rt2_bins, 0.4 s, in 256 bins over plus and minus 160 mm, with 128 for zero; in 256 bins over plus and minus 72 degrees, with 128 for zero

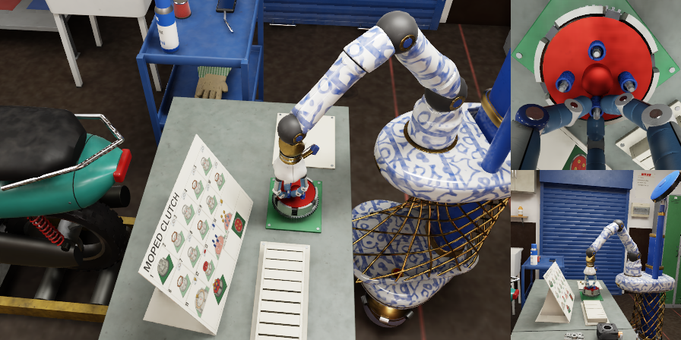R 523 124 91, 0 -1 -100, 0 100 -1, 11, tips 0 -13 146, 13 7 146, -11 6 146. Base. Camera 735 972 1212, -9 -64 -76, -99 15 -1

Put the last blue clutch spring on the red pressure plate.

0 127 125 149 128 128 128 224 128 123 128 131 129 128 125 129 128 128 128 128
